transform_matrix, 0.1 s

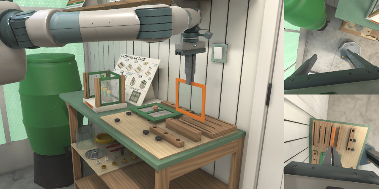R 516 -647 228, 4 -2 -100, -90 43 -5, 5. L 397 418 339, 0 0 -100, 0 -100 0, 128. Base. Camera -484 -1012 456, 83 50 -26, 52 -86 0
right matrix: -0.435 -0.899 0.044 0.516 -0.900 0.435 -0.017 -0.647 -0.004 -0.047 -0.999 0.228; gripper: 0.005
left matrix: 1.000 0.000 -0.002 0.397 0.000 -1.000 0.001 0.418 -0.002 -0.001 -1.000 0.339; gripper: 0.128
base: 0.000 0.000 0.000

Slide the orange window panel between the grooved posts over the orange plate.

right matrix: -0.443 -0.895 0.058 0.513 -0.897 0.443 -0.008 -0.579 -0.019 -0.055 -0.998 0.247; gripper: 0.000
left matrix: 1.000 0.000 -0.001 0.397 0.000 -1.000 0.000 0.418 -0.001 0.000 -1.000 0.339
